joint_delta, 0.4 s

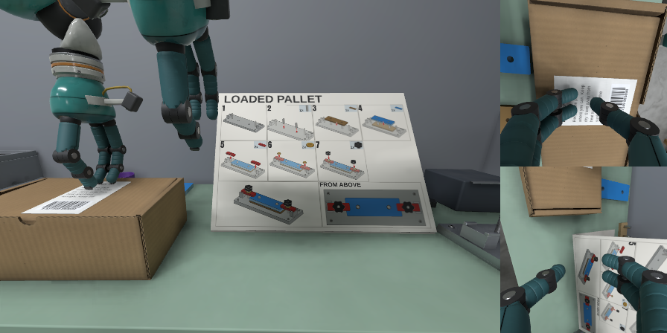R joints 119 31 -80 106 -102 87 -78, 445 63 1067, 51 0 -86, 86 0 51, 45, tips 0 -31 146, 12 30 147, -12 31 147. L joints 117 65 -111 90 -63 72 -141, 504 250 978, -6 -2 -100, -100 -1 6, 15, tips 0 16 145, 12 -15 147, -12 -15 147. Torso joints 471. Base. Head 0 14. Camera 201 0 1072, 97 0 -25, 0 -100 0

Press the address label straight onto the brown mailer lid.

R499500500498500499499499t500500500i500500500m500500500 L488492502488496494496501i500500500m500500500 B500500500 E501500
